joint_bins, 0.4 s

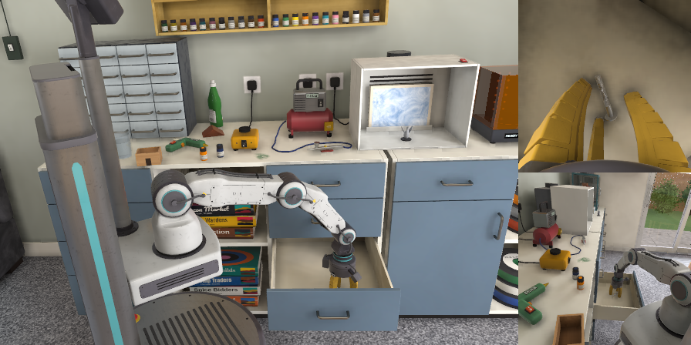R joints 12 93 50 37 -110, 571 -106 7, 0 0 -100, -99 -14 0, 58. Torso joints 183. Camera -202 -1026 987, 42 82 -40, 88 -48 -5

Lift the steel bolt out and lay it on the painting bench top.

128 129 124 132 128 20 128
